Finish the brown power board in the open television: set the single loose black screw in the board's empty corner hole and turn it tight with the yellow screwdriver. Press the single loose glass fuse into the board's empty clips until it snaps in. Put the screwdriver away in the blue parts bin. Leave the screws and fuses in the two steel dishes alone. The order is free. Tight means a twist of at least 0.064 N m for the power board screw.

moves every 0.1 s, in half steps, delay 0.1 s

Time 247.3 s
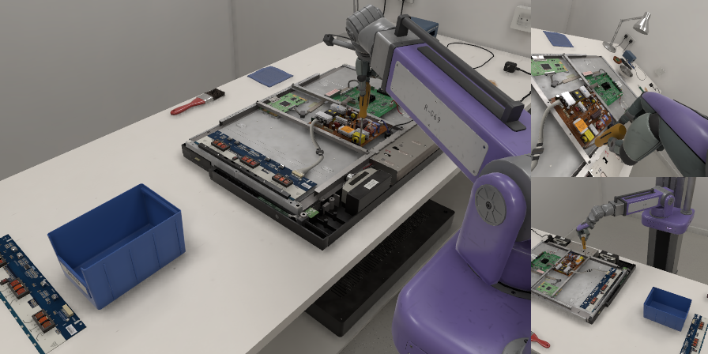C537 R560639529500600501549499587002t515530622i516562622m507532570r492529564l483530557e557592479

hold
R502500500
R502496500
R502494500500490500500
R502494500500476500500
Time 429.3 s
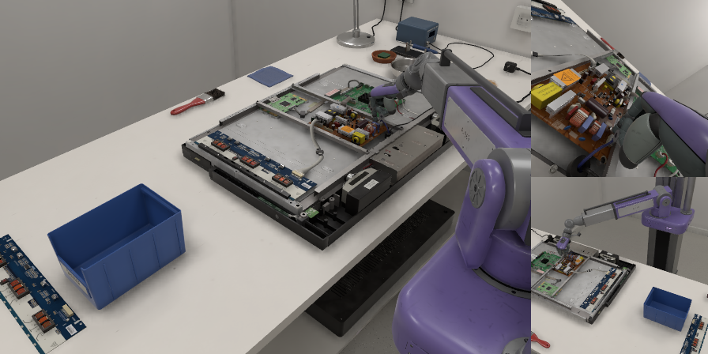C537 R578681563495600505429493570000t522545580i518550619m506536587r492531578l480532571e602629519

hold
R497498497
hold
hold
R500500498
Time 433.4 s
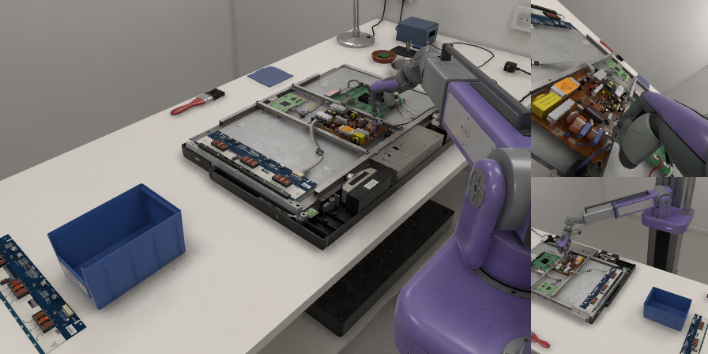C537 R578677562495600505429493570000t522545580i518550619m506536587r492531578l480532571e601625518

R502510502
R502510500
R502510500
R500510500
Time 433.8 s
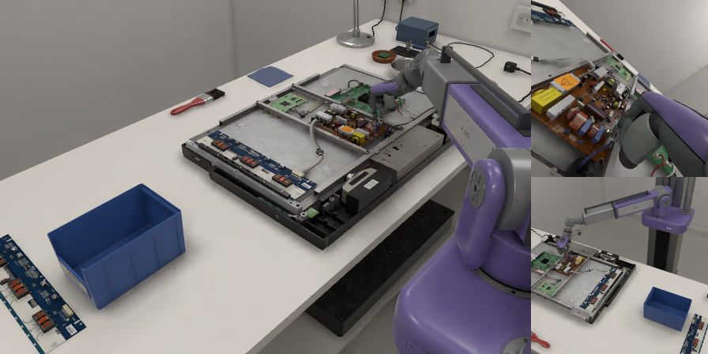C537 R578679563495600505429493570000t522545580i518550619m506536587r492531578l480532571e601627519

R500506500
R500502498
hold
hold
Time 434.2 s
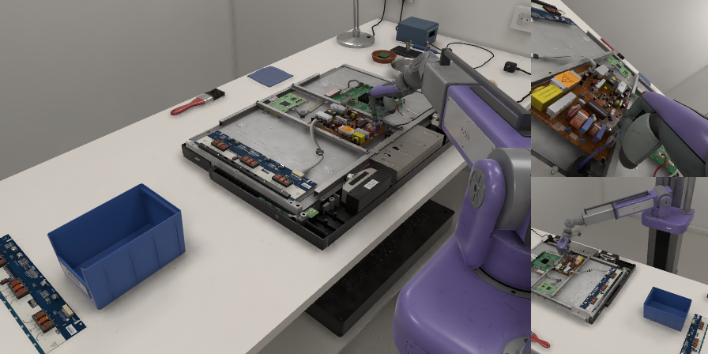C537 R578680563495600505429493570000t522545580i518550619m506536587r492531578l480532571e601628519

hold
hold
hold
R500500500502500500500
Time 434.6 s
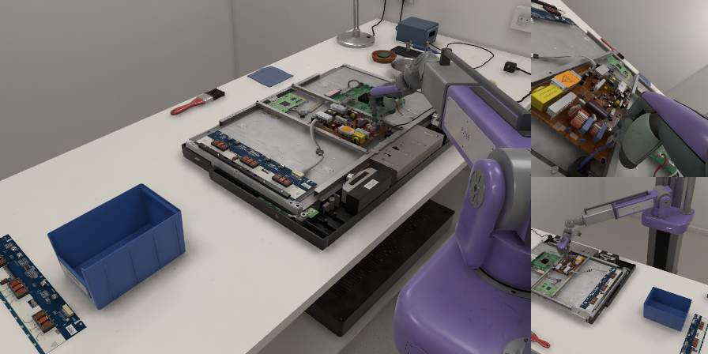C537 R578680563495600505429493570000t522545580i518550619m506536587r492531578l480532571e601628519

hold
R500502498
hold
R502500498
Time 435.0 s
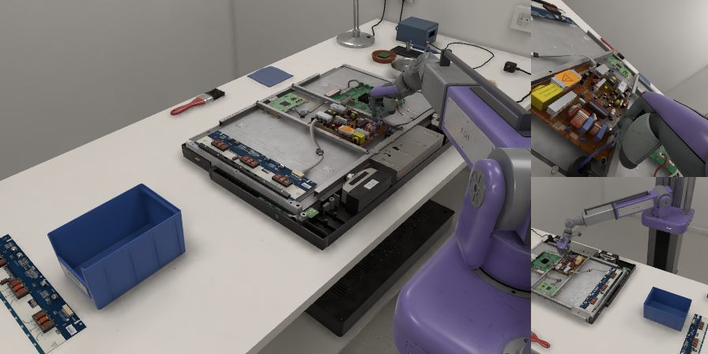C537 R578681563495600506429493570000t522545580i518550619m506536587r492531578l480532571e601629519

R502500500
R500502500
hold
R500498498
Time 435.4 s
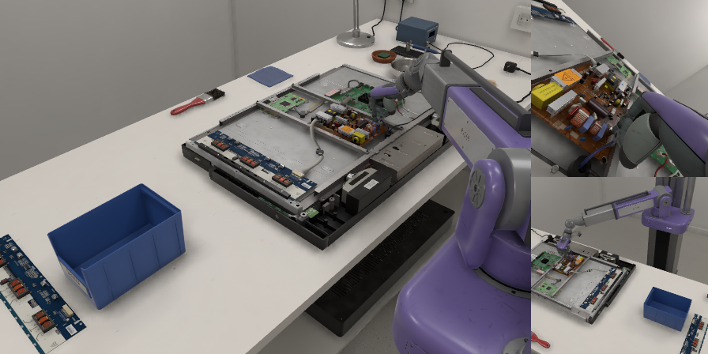C537 R578681563495600506429493570000t522545580i518549619m506536587r492531578l480532571e601629519

hold
hold
hold
Ri500501500
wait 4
R498500500
R498500502
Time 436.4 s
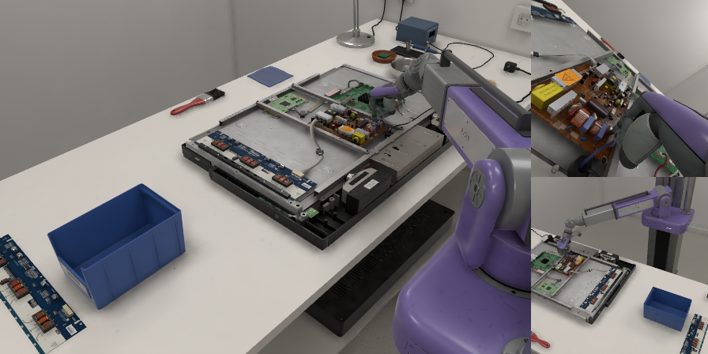C537 R578681563495600506429493570000t522545580i518550619m506536587r492531578l480532571e601629519

hold
hold
R500498500
hold
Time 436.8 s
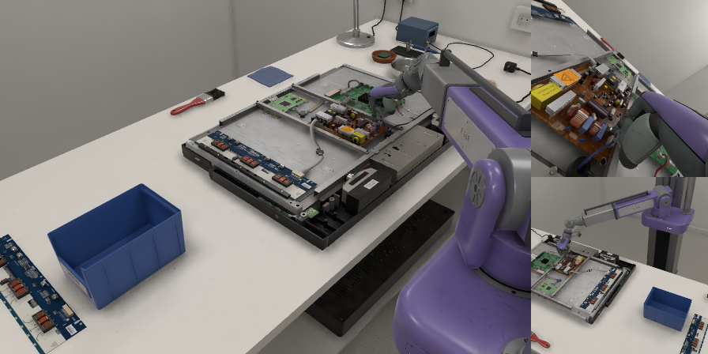C537 R578681563495600506429493570000t522545580i518550619m506536587r492531578l480532571e601629519

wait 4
Ri499500500
hold
hold
R500500498500494500500
R500500498500490500500
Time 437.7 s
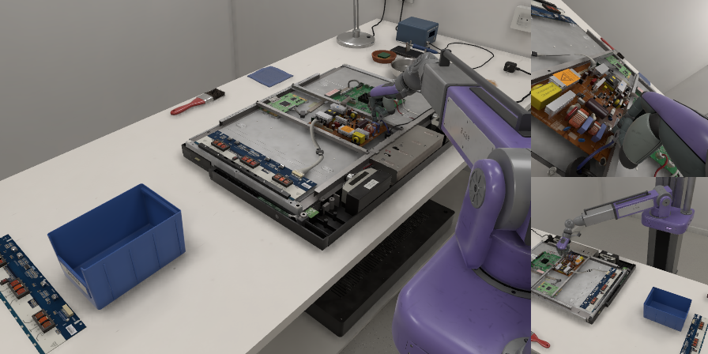C537 R578681563495600505428493569000t522545580i518550619m506536587r492531578l480532571e601629519

R500498500500488500500
R500498500500488500500
R502500500500488500500
R502500498500488500500
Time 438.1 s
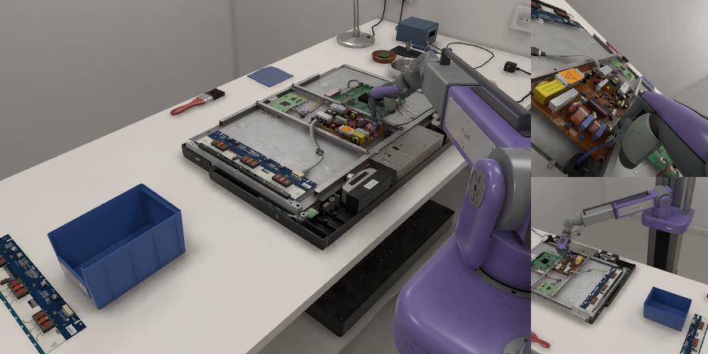C537 R578681563495600505422493562000t522545580i518550619m506536587r492531578l480532571e603629522

R502498498500488500500i500499500
R502498498500488500500
R502500500500488500500
R500500500500488500500
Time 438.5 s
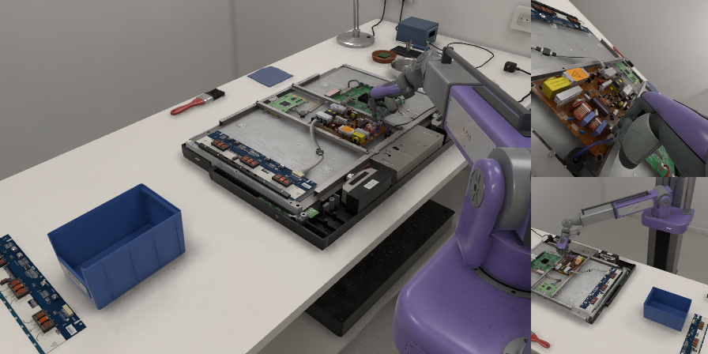C537 R578681563494600505417493556000t522545580i518550619m506536587r492531578l480532571e604629524

hold
R500498498
hold
hold
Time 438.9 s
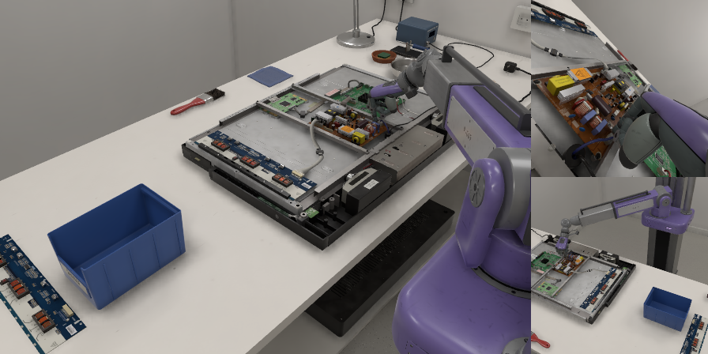C537 R578681563494600504415493552000t522545580i518550619m506536587r492531578l480532571e605629525

hold
hold
hold
hold
R502500500
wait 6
R500498500
hold
R502498500
hold
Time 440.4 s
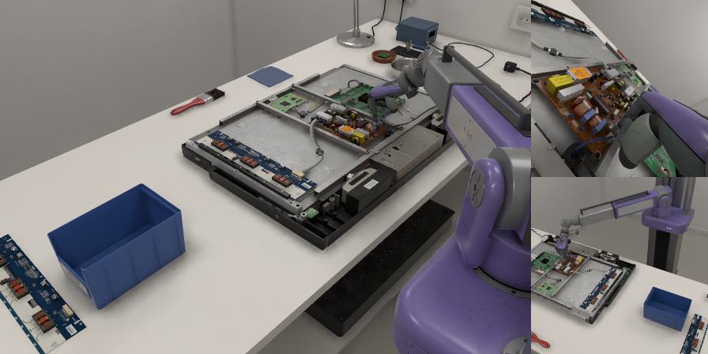C537 R579681564494600504415493552000t522545580i518550619m506536587r492531578l480532571e605629525

hold
R500500500
hold
Ri500501500
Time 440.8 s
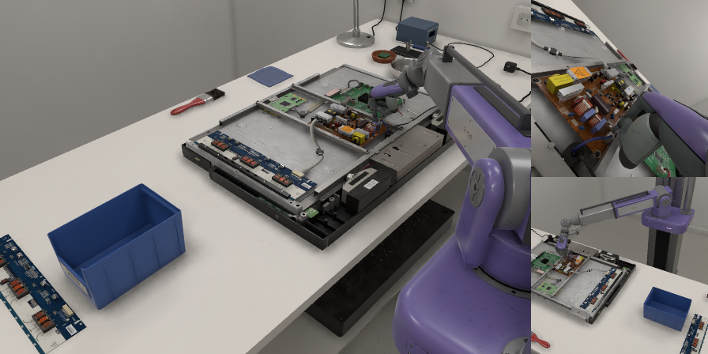C537 R579681564494600504415493552000t522545580i518549619m506536587r492531578l480532571e605629525

hold
hold
hold
hold
R500496498
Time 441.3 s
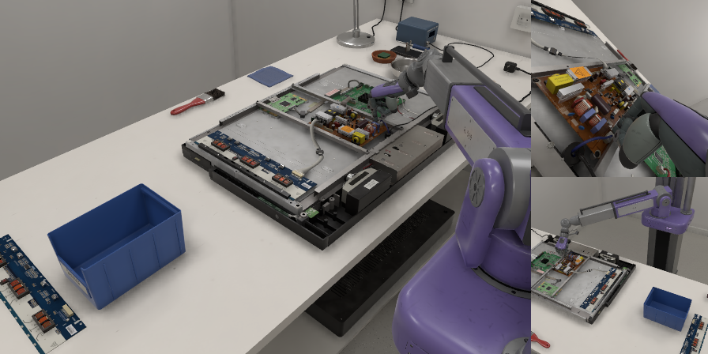C537 R579681564494600504415493552000t522545580i518550619m506536587r492531578l480532571e605629525

R500492498
hold
Ri500499500
hold
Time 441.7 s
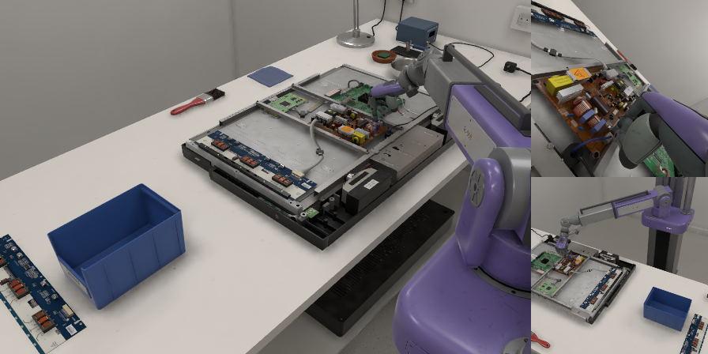C537 R579681564494600504415493552000t522545580i518550619m506536587r492531578l480532571e605628525

hold
R500490500
R500480500
R497472497500506498500
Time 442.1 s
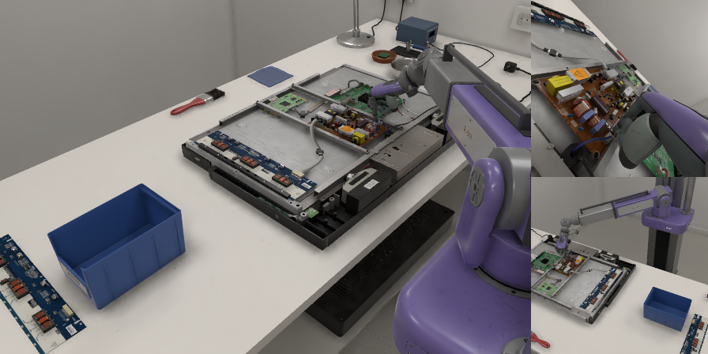C537 R579679564494600504415493552000t522545580i518550619m506536587r492531578l480532571e605627525

R495472495497512497500
R492476493495522495500
R490482492494530493500
R487486488494534493500
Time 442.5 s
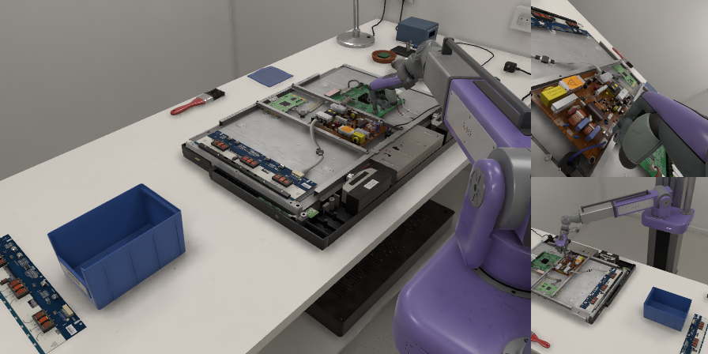C537 R578674563498600502422497562000t522545580i518550619m506536587r492531578l480532571e600621522

R488486490494534493500
R490488492495528495500
R492490493497520497500
hold
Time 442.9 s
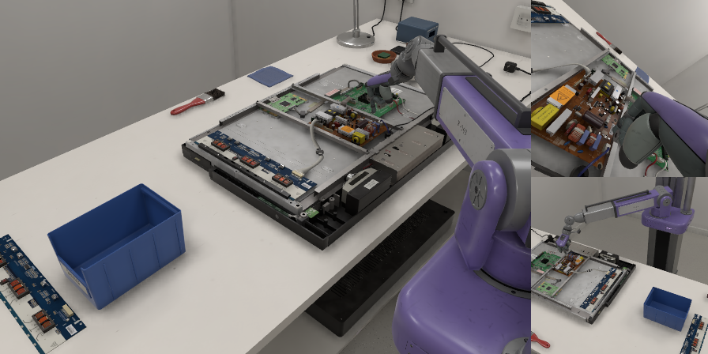C537 R576672561502600498438503578000t522545580i518550619m506536587r492531578l480532571e594618517

R500496498500502498500
hold
R500500500500500500500
hold
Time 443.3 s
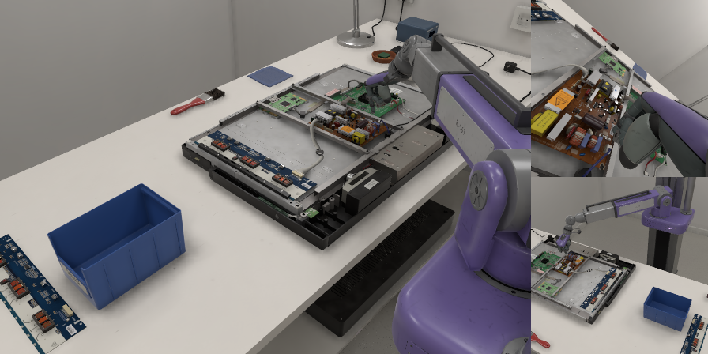C537 R575672561503600498440503580000t522545580i518550619m506536587r492531578l480532571e593618517

hold
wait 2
R502502500500498502500
R506508501502494502500
R509514504505490503500
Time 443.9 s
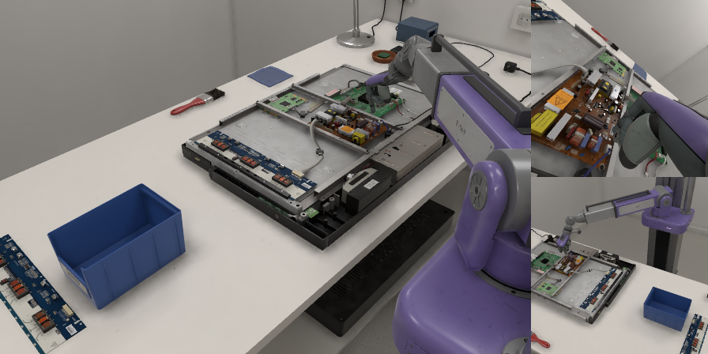C537 R576672561502600498439503579000t522545580i518550619m506536587r492531578l480532571e595619518

R511518506505486505500
R511520506506486507500
R511520506508486507500
R509518504505490505500
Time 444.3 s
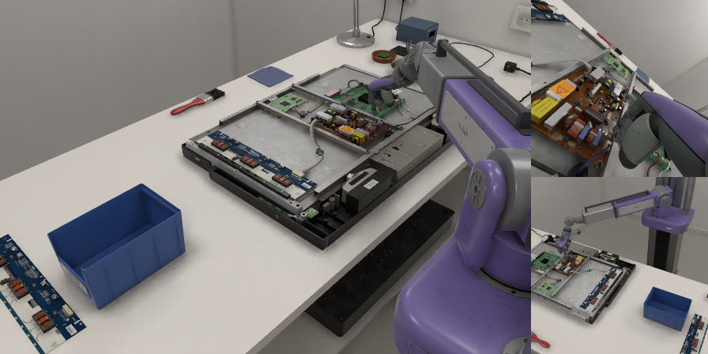C537 R578677563498600503431496572000t522545580i518550619m506536587r492531578l480532571e600624519

R504516501
R500512498
R500508498
hold
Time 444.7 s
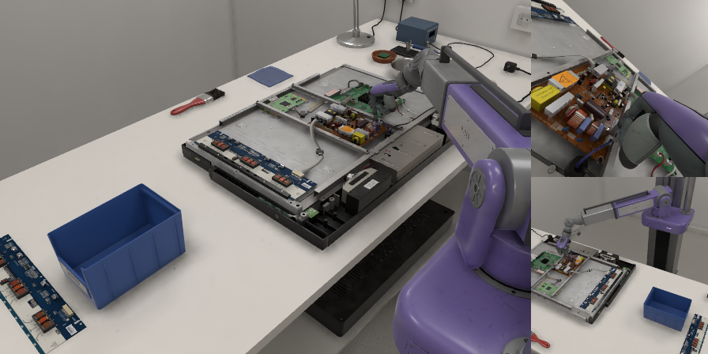C537 R579680563496600503429495570000t522545580i518550619m506536587r492531578l480532571e601627520

hold
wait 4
R500500498
hold
R500500500
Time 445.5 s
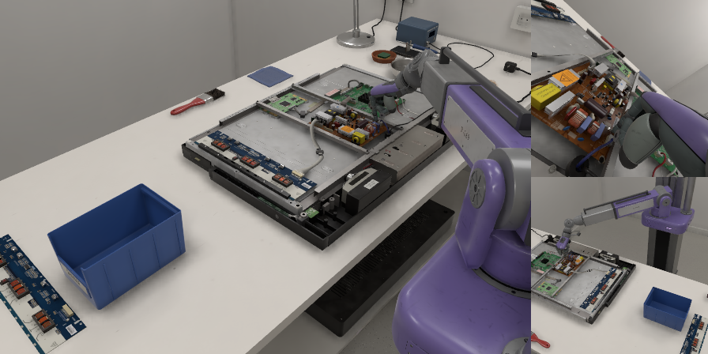C537 R579681563496600503429495570000t522545580i518550619m506536587r492531578l480532571e601628520

R500500500
hold
R500500498
hold
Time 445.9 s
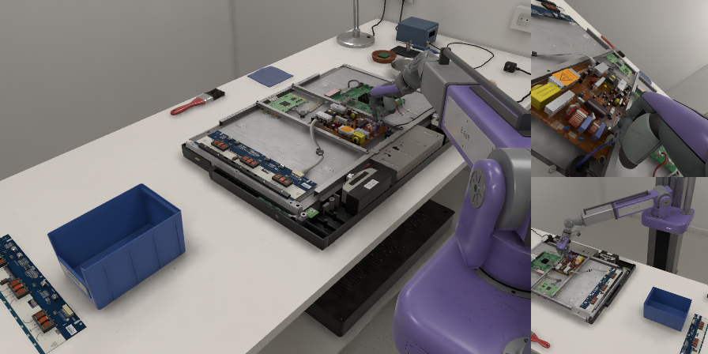C537 R579681563496600503429495571000t522545580i518550619m506536587r492531578l480532571e601628520

hold
hold
hold
hold
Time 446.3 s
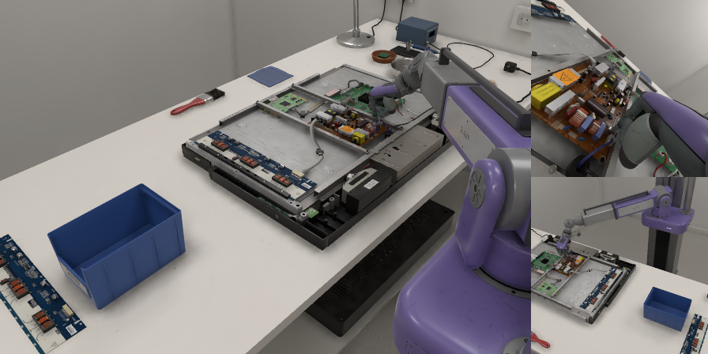C537 R579681563496600503429495570000t522545580i518550619m506536587r492531578l480532571e601628520

hold
hold
R500498498
hold
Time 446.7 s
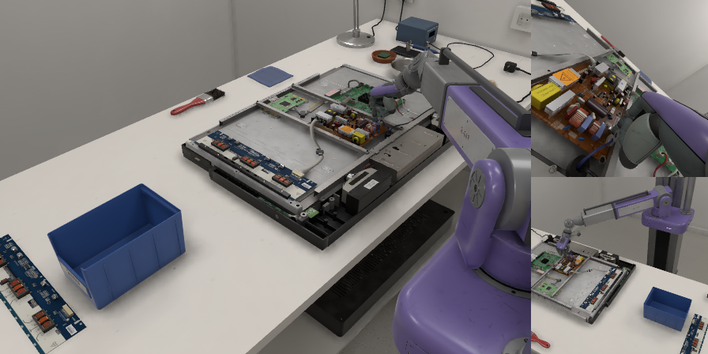C537 R579681563496600503429495570000t522545580i518550619m506536587r492531578l480532571e601628520

R499498496
hold
R498498498
R498498498
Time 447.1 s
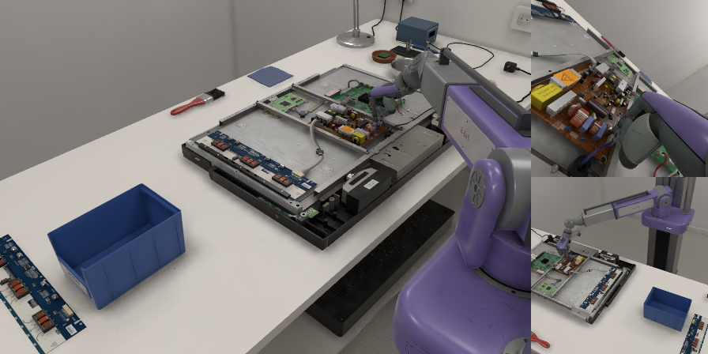C537 R578681563496600503429495570000t522545580i518550619m506536587r492531578l480532571e601628520

hold
hold
R500500498
hold
R500498498
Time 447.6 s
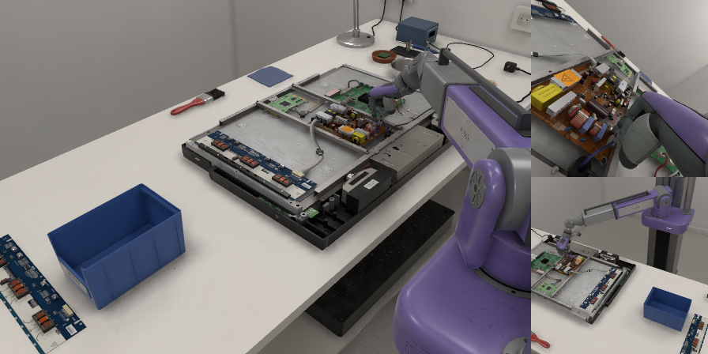C537 R578681563496600503429495571000t522545580i518550619m506536587r492531578l480532571e601628519

hold
hold
hold
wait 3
R500498498
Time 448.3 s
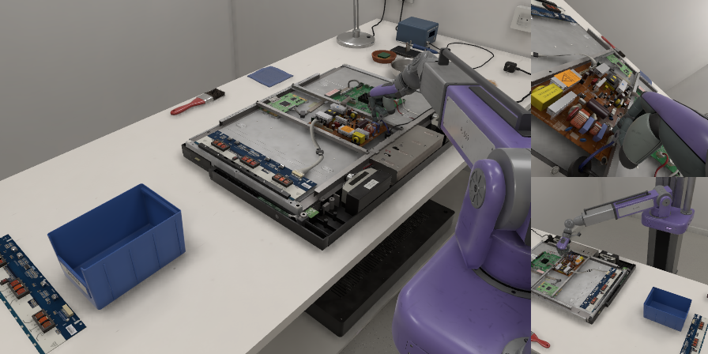C537 R578681563496600503429495570000t522545580i518550619m506536587r492531578l480532571e601628519

R497498497
hold
hold
hold
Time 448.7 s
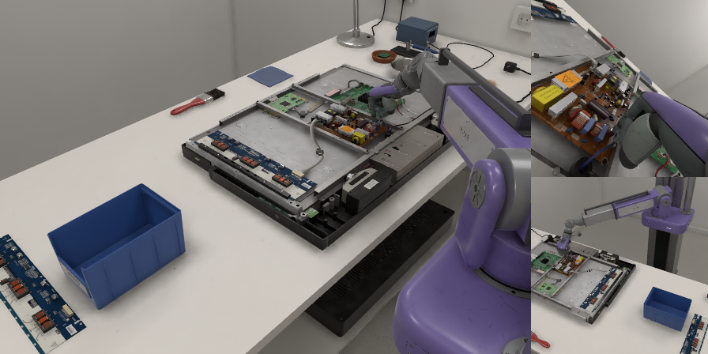C537 R578681563497600503429495570000t522545580i518550619m506536587r492531578l480532571e600628519

hold
hold
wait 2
R500498498
hold
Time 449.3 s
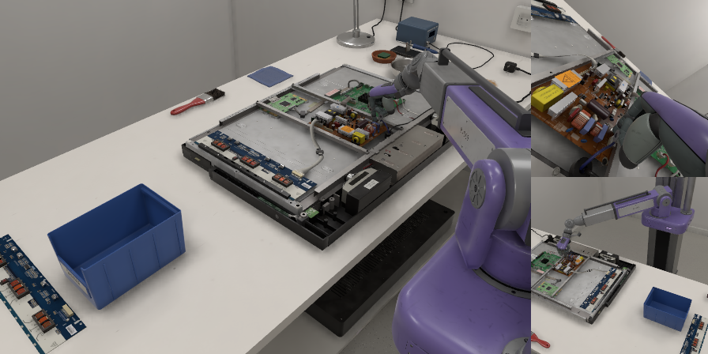C537 R578681562496600503429495570000t522545580i518550619m506536587r492531578l480532571e600628519

R497498497
hold
hold
hold
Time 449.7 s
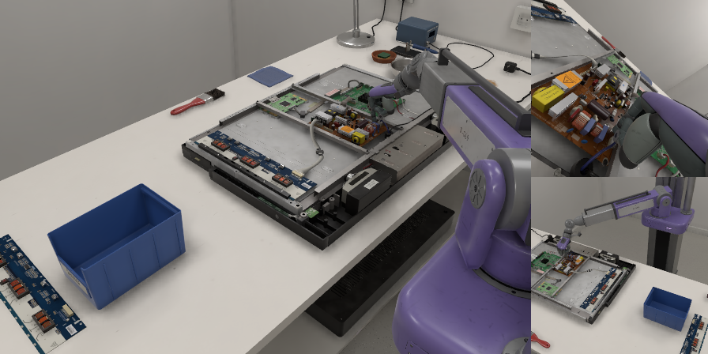C537 R577681562497600503429495570000t522545580i518550619m506536587r492531578l480532571e600628519

hold
hold
hold
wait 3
R499498496
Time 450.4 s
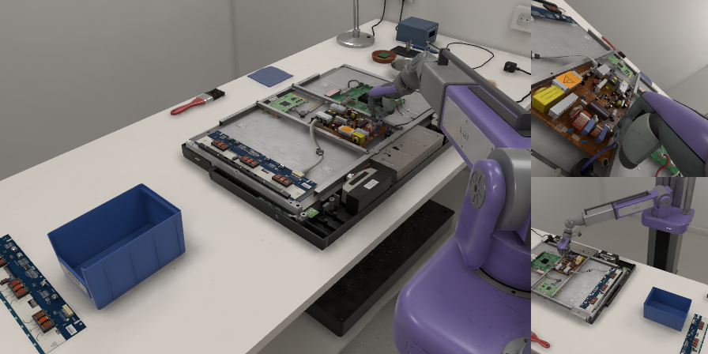C537 R577681562496600503429495570000t522545580i518550619m506536587r492531578l480532571e600628519

R497498497
hold
R500500498
R499500496
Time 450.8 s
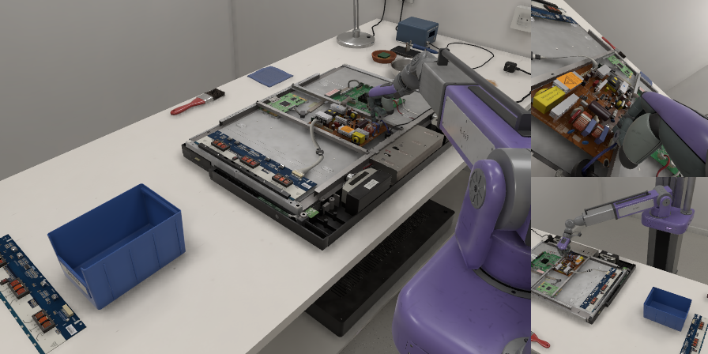C537 R577681562496600503429495570000t522545580i518550619m506536587r492531578l480532571e600628518

hold
R500498500
hold
hold
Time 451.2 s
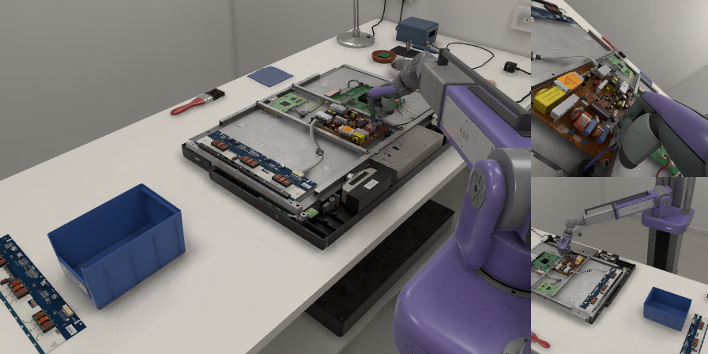C537 R577681562496600503429495570000t522545580i518550619m506536587r492531578l480532571e600628518

hold
hold
hold
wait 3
R500500498
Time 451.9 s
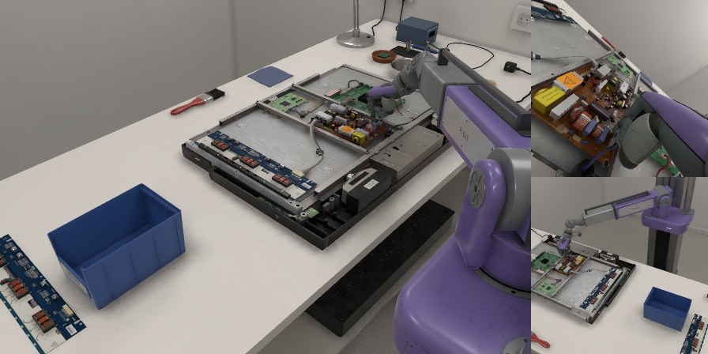C537 R577681562496600503429495570000t522545580i518550619m506536587r492531578l480532571e600628518

hold
hold
hold
R499500496
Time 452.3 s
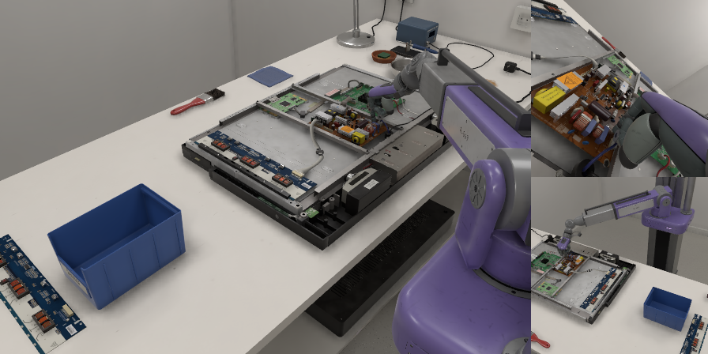C537 R577681562496600503429495571000t522545580i518550619m506536587r492531578l480532571e600628518

hold
R500498500
hold
Ri500499500
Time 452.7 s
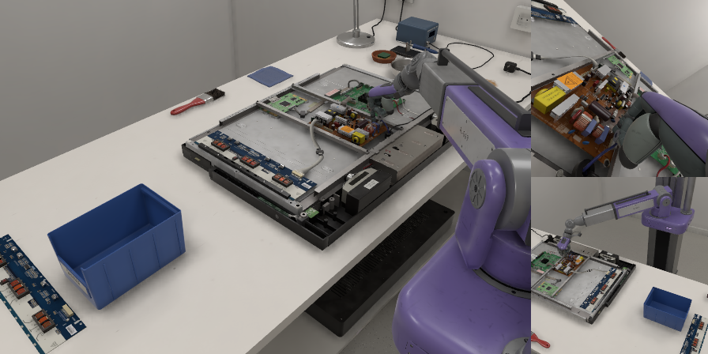C537 R577681562496600503429495570000t522545580i518550619m506536587r492531578l480532571e600628518

hold
hold
hold
R500500498
hold
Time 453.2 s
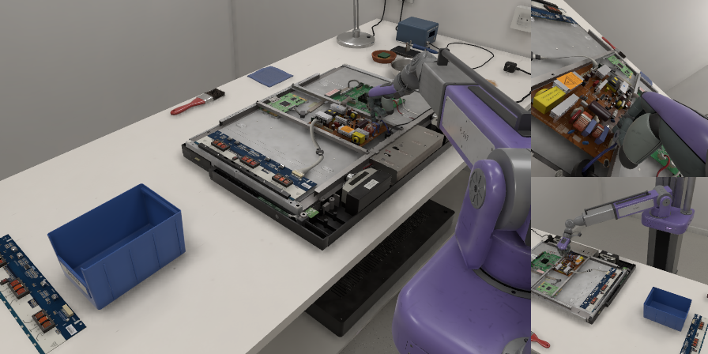C537 R577681562496600503429495570000t522545580i518550619m506536587r492531578l480532571e600628518

hold
R502498500
R502496500
R504496501
